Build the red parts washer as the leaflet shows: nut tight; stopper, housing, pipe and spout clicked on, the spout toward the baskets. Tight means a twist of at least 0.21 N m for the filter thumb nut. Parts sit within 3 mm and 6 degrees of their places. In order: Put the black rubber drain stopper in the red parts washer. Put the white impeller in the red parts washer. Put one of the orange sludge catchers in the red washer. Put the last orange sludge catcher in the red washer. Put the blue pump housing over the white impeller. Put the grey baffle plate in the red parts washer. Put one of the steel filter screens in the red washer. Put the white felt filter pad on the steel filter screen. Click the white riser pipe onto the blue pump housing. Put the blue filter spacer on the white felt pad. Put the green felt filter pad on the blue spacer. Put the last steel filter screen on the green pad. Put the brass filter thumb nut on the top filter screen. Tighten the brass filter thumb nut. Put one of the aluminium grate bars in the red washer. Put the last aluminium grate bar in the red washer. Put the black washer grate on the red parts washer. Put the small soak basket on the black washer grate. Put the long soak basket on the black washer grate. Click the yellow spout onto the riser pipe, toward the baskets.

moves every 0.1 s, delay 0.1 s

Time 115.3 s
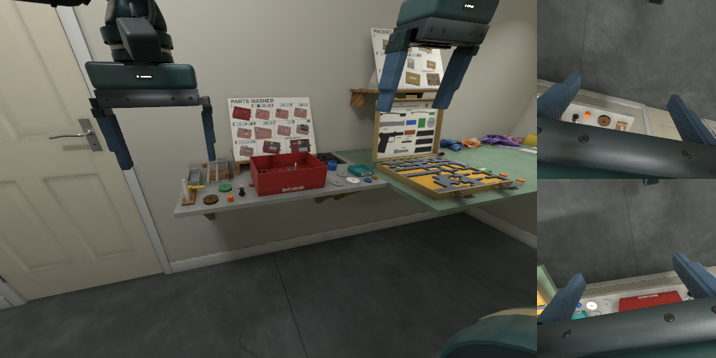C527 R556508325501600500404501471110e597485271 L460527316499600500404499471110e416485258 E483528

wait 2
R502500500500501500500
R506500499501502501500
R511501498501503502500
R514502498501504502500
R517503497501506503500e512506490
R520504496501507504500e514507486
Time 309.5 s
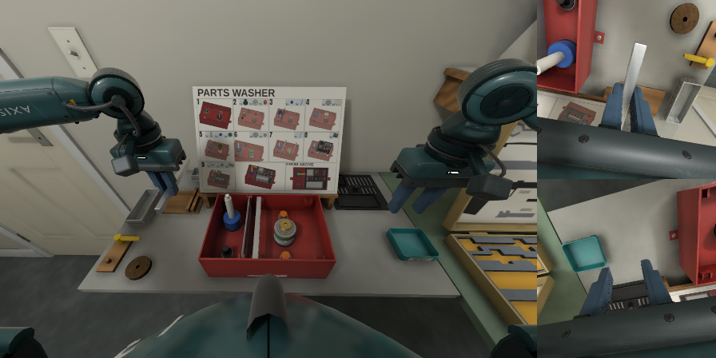C542 R567570305500600500400500504037e627524261 L445576322500600501400500502011e382518280 E500542

L555491483e535483527
L555493485e539484526
L556494487e543485526
L558497487e547487525
L558499488e551490523
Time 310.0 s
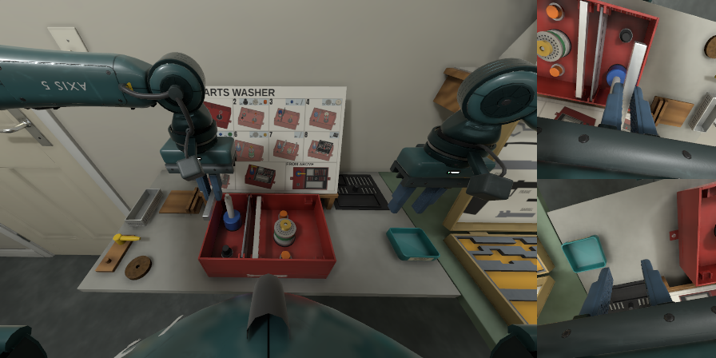C542 R567570305500600500400500504037e627524261 L473571314500600501400500502011e401509294 E500542

L558502490e553493520
L557504492e555496517
L557508493e555500514
L556512494e555504511
L554517495e555508508
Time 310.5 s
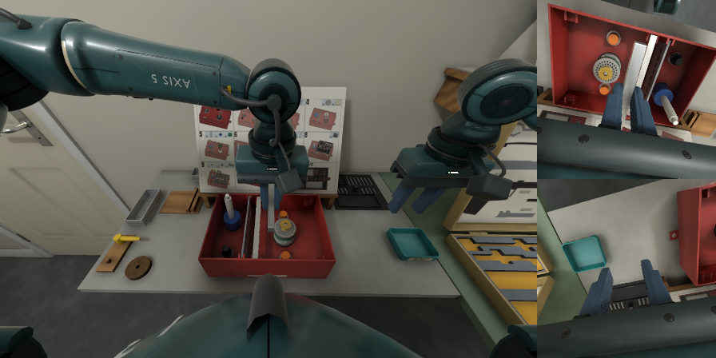C542 R567571305500600500400500504037e627524261 L503572308500600501400500502011e429506304 E500542

L549524497e550513506
L541531498e543517504
L527533500
L512530501
L503521502
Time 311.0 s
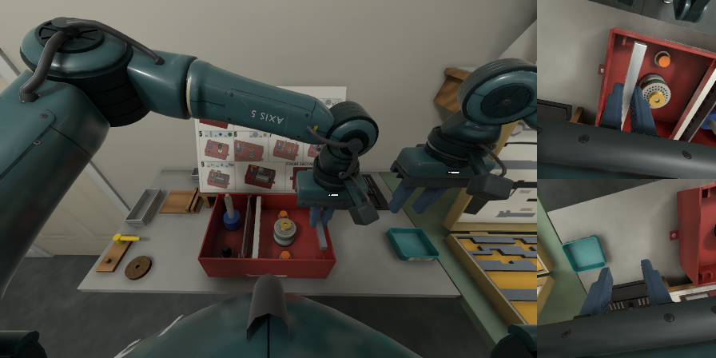C542 R567570305500600500400500504037e627524261 L526585306500600501400500502011e453513306 E500542

L500512501500500500500
L500505501
hold
hold
hold
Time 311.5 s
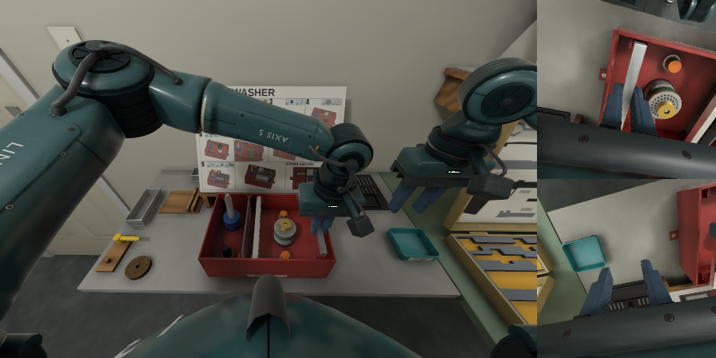C542 R567570305500600500400500503037e627524261 L527591306500600501400500502011e455516307 E500542

L499501500
L498503501
L499504501
L500505500
L500505500
L500506500
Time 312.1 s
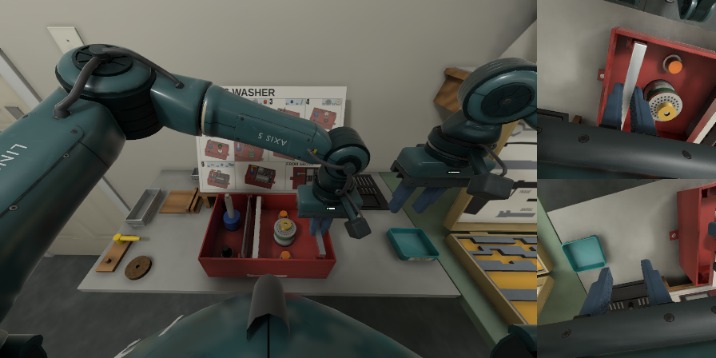C542 R567570305500600500400500504037e627524261 L527593306500600500400500502011e455517307 E500542

L500508500
L500510500
L500510500
L500509500
L500506500
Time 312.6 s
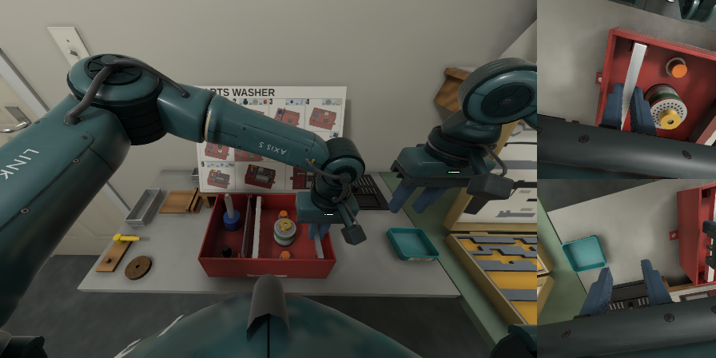C542 R567570305500600500400500504037e627524261 L527598306500600500400500502011e455519308 E500542

hold
hold
hold
R500500500500500500497 L500500500500500500510
L500500500500500500507
hold
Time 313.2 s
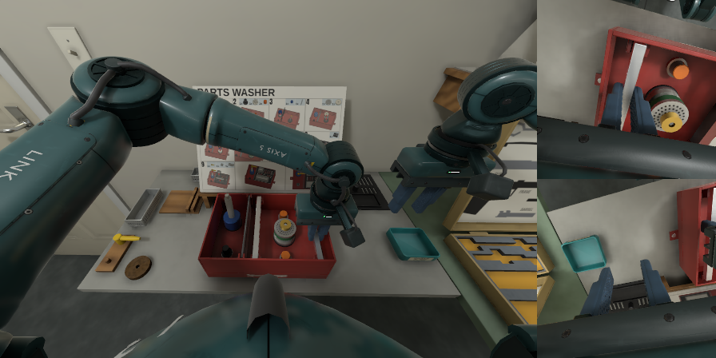C542 R567570305500600500400500504034e627524261 L527599306500600501400500502016e456520308 E500542

hold
R503497504 L499492500
R508491512 L497478500
R512495525 L487468500
R514510538 L471465500
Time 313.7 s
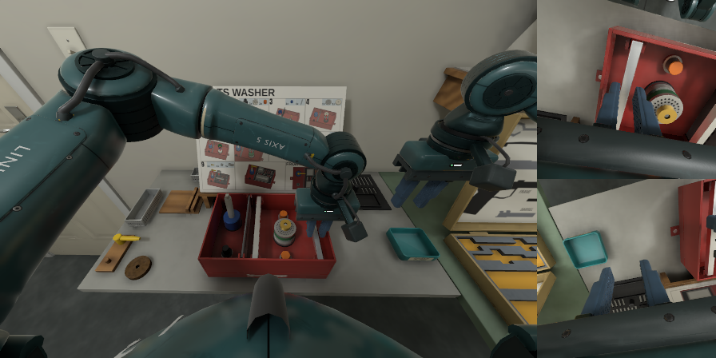C542 R569568308500600500400500503034e627524261 L526593307500600501400500502018e454518308 E500542

R513522547499500499500e490499521 L457468501e455478495
R512526551e487499525 L450472502e449480493
R509527551e485501528 L447477501e446485490
R508528551e483505529 L446479501e445490487
R506529551e480506531 L444481501e444494483
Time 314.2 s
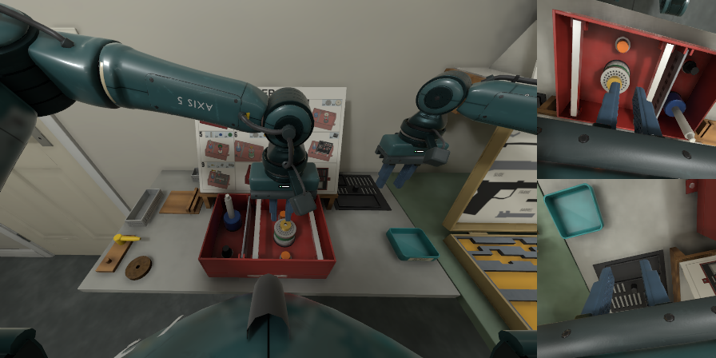C542 R576580333501600499400501504034e621524272 L502578307501600501400501502018e432508305 E500542

R505529550e477508532 L444483501e446498480
R504531550e474511532 L444485501e446500476
R503533548e471515532 L444486501e448502472
R502534540e473517528 L443487501
R501534528e479517520 L443489501
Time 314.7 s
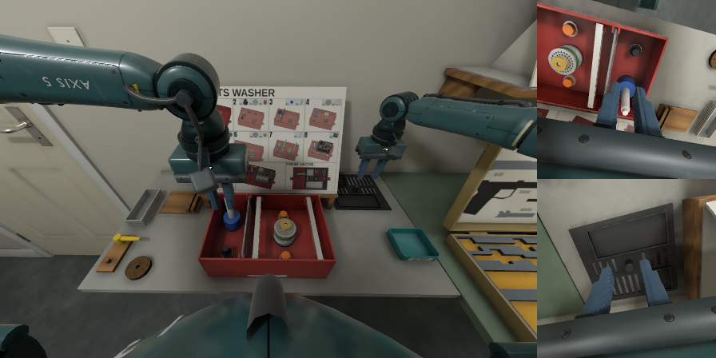C542 R578595358501600499400501504034e609529289 L474570308501600501400501502018e403507294 E500542

R501526515501500500500 L442491501
R500514506 L442493501
L442495501
L442499501e467520460
L449507501
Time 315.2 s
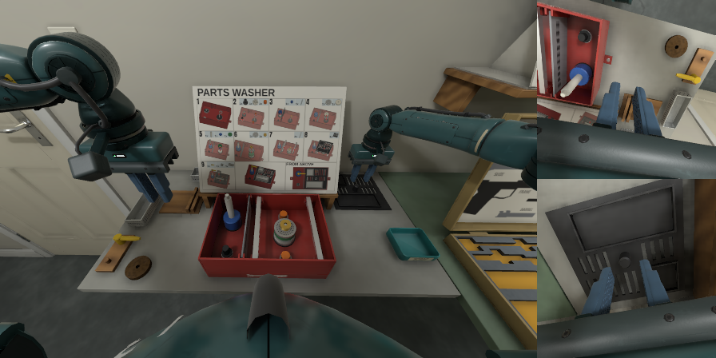C542 R579604364501600500400501504034e603534295 L444565308501600501400501502018e380515275 E500542

L463517501
L479519501
L491511501
hold
L500500500
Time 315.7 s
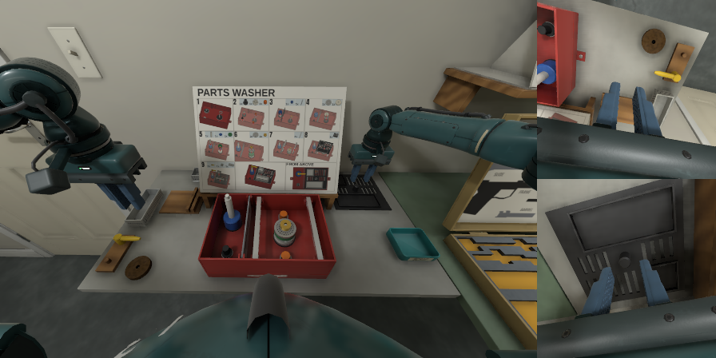C542 R579604364501600500400501504034e603534295 L430571309500600501400500502018e371523263 E500542

hold
R501504501
R503512502500499501500
R503519502
R501521501
R500519500
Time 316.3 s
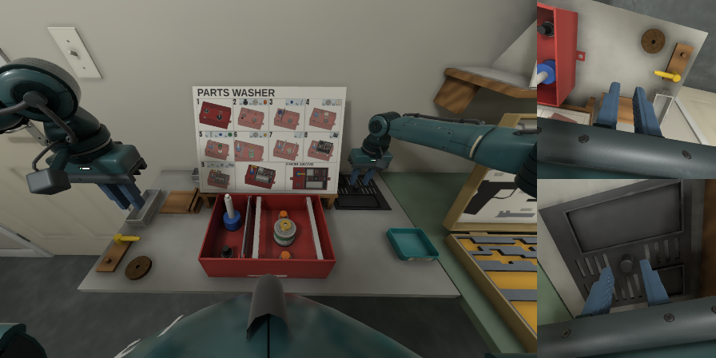C542 R580609364500600500400500503034e602537295 L430571309500600501400500502018e371523263 E500542

R500516500
R500510500
R500504500
R500501500
hold
hold
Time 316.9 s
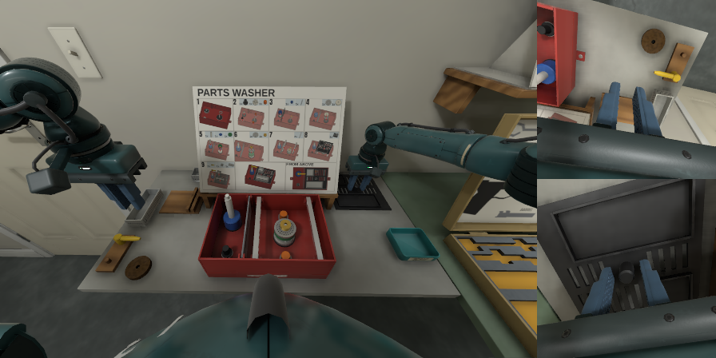C542 R580615364500600500400500503034e601540296 L431571309500600501400500502018e371523263 E500542

R500500500500500500466
hold
hold
hold
hold
hold
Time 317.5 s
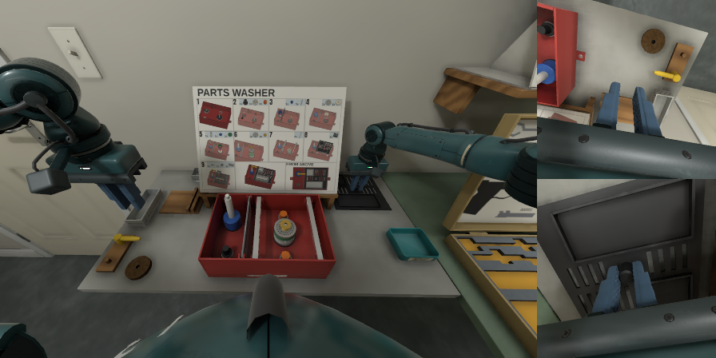C542 R580615364500600500400500503017e601540296 L431571309500600501400500502018e371523263 E500542

R501494499
R502484497
R506474488
R512468475e526481478
R515468463e534480467
R514471454e535484462
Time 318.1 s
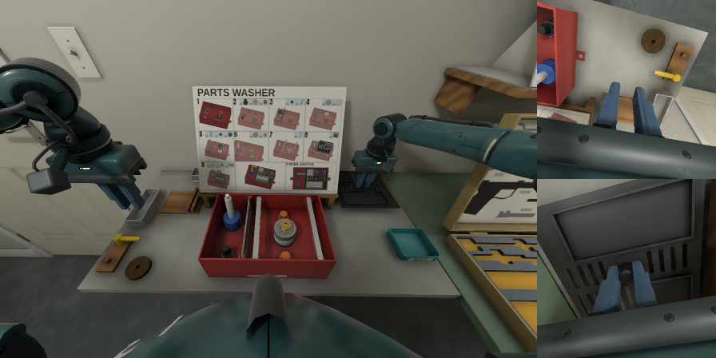C542 R582606359500600500400500503017e608535291 L431571309500600500400500502018e371523263 E500542

R510474450e533489459
R505474448e528492460
R497475448e523495462
R489476449e518498467
R479477453e511497477
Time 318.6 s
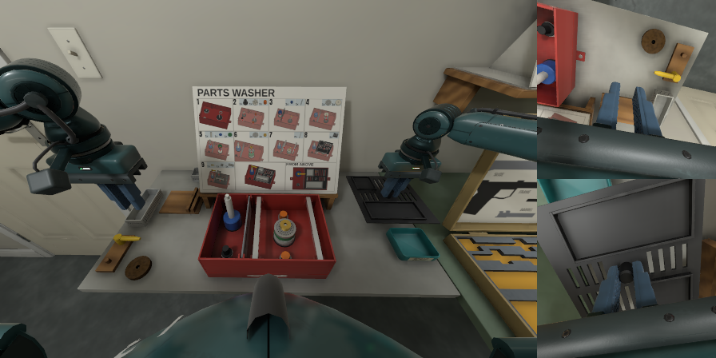C542 R585592334500600500400500503017e623530270 L430571309500600500400500502018e371523263 E500542

R469477459
R459480468
R450483478
R445487487
R442491493e474481537
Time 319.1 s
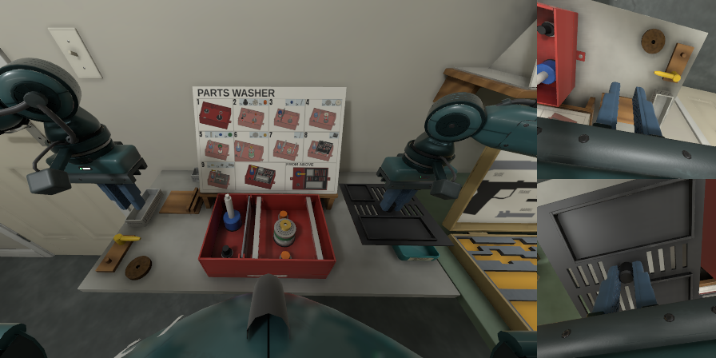C542 R568582315500600500400500503017e625527267 L431571309500600501400500502018e371523264 E500542

R442495496e468480539
R441497499
R441499500
R441502500
R441504500
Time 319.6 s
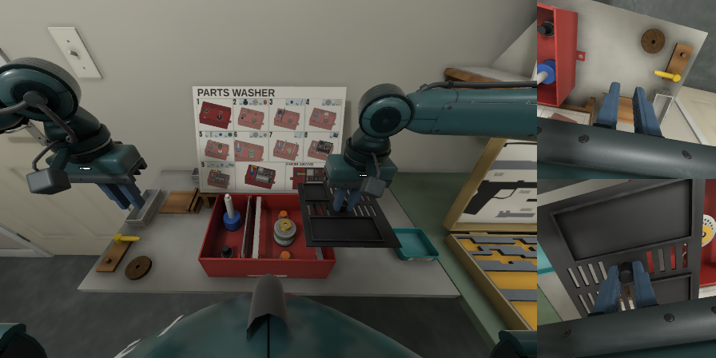C542 R539579314501600499400501503017e607518288 L431571309500600501400500502018e371523263 E500542

R444507501e452494529
R453511501
R468516500
R482516500
R494512500
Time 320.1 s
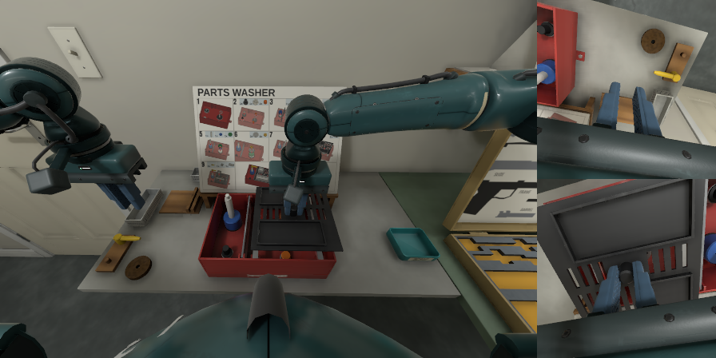C542 R514584314501600499400501503017e585517302 L431571309500600501400500502018e371523263 E500542

R499506501500500501500
hold
hold
R500500500
hold
R500502500
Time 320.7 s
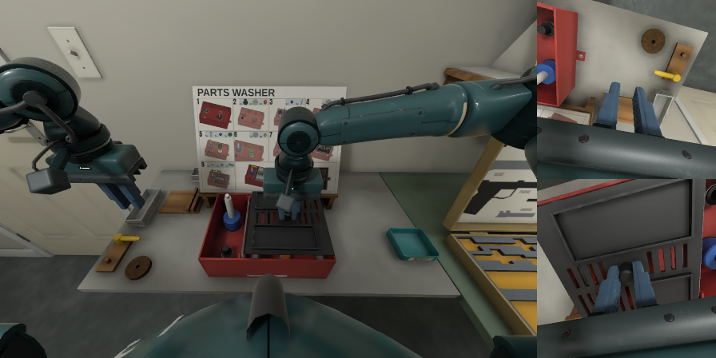C542 R512587314500600499400500503017e584519303 L431571309500600501400500502018e371523263 E500542

R500505500
R500507500
R500506500
R499505500
R499505500
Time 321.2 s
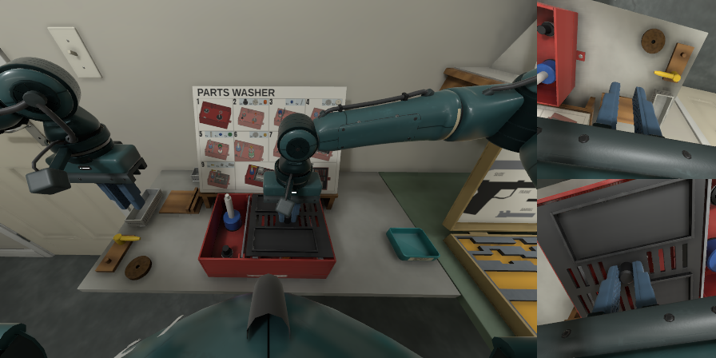C542 R512590314500600499400500503017e584520303 L431571309500600501400500502018e371523263 E500542

R500505500
R500504500
R500503500
hold
hold
R500503500500499501512 L500501500500501500540
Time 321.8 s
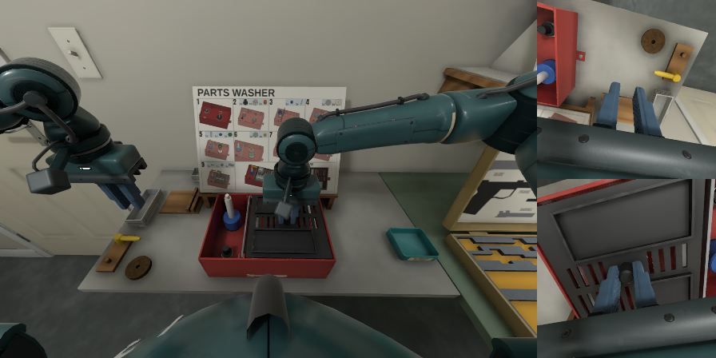C542 R512592314500600499400500503017e583521304 L431571309500600501400500502018e371523264 E500542

L500500500500501500540
L500500500500500500540
L500499500500500500540
L500500500500500500540
L500500500500500500532
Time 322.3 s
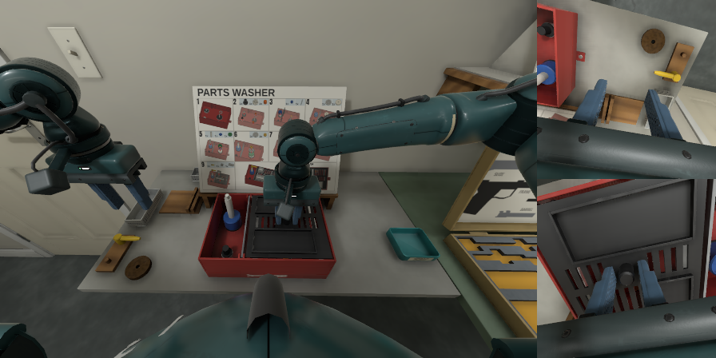C542 R512592314500600499400500502029e584522304 L431571309500600501400500503054e371523263 E500542

hold
hold
hold
hold
R501492500 L498495503
R501478500 L494487507501500500500
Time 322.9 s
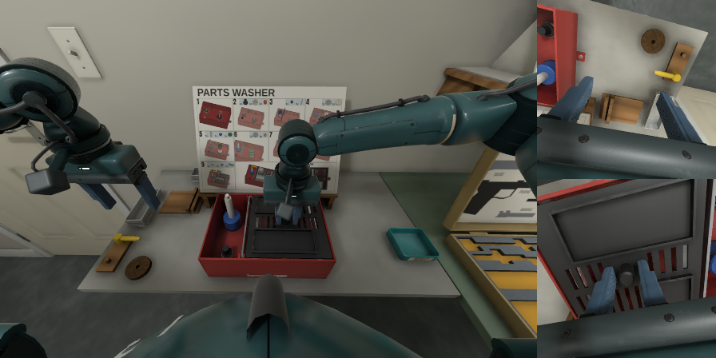C542 R512592314500600499400500502029e584522304 L431571309500600501400500502081e371523263 E500542

R509466499 L489489518503500500500
R522460497e521480484 L484503532504500500500
R535462495500500499500e533481477 L484516544505500500500
R544467493 L486519550506500500500e506500514
R550473493 L489519551506500500500e509500519
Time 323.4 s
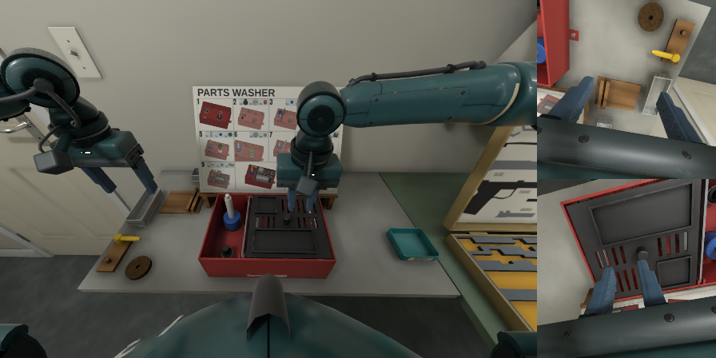C542 R520576313500600500400500502029e592514297 L425571321500600505400500502081e372523265 E500542

R553478493500501500500 L492518552507500500500e511501522
R554483492500501499500 L496518552507500500500e514501525
R555486492 L499518553507500500500e517501527
R556491492 L502519553507500500500
R557498492 L505519552506500500500
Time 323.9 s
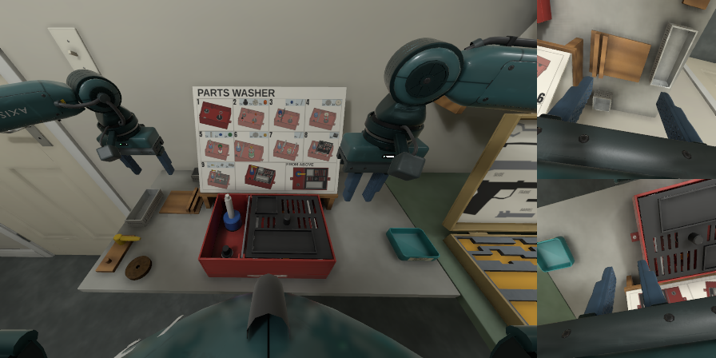C542 R546565309500600500400500503029e614515278 L421581348500599516400500503081e379523277 E500542

R548508493500500499500 L508519551506500500500
R534519495 L510521551507501500500
R518521497 L512524549507501500500
R507512499 L514527546507500500500
L513529537506500500500
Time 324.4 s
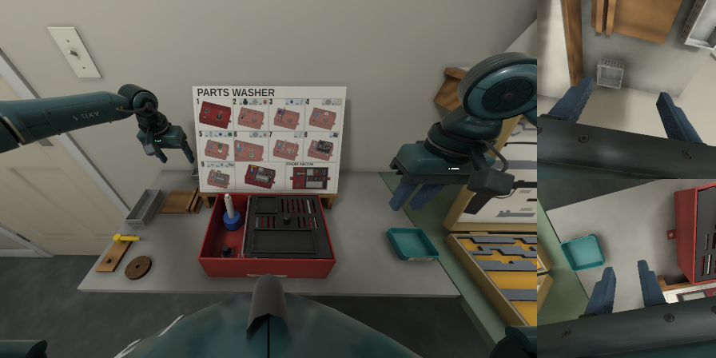C542 R567570305500600500400500503029e627525262 L425591374501597526400500504081e392528293 E500542

L510530525504500500500
L505523513
L503512505
hold
hold
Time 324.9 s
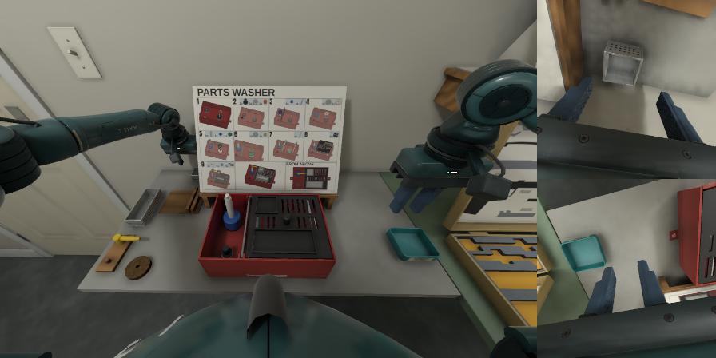C542 R567571305500600500400500503029e627525262 L429603385501595531400499504081e401536300 E500542

hold
L498509500501498499500e499499499
L498518499501496499500e500503500
L498525499e501510501
L500525500
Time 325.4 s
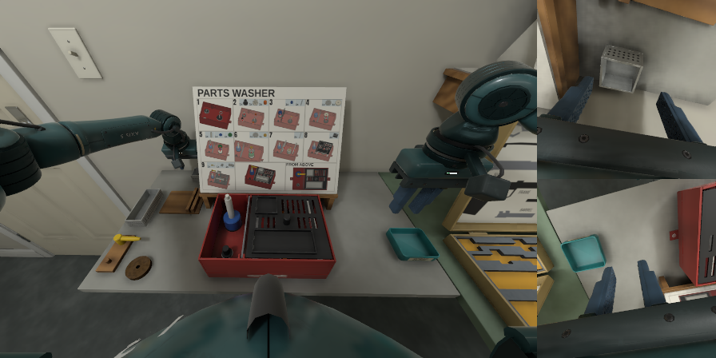C542 R567571305500600500400500503029e627525262 L429608385500595532400500500081e401536300 E500542

L500520500
L500515500
L500508500
hold
L500500500
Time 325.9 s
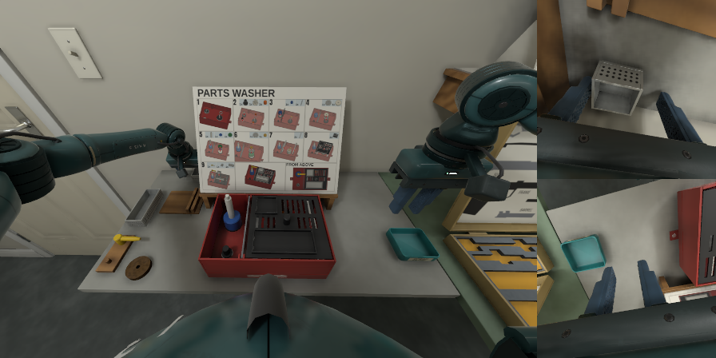C542 R567571305500600500400500503029e627525262 L429617385500595532400500500081e402541301 E500542

hold
L500500500500500500478
hold
hold
hold
hold
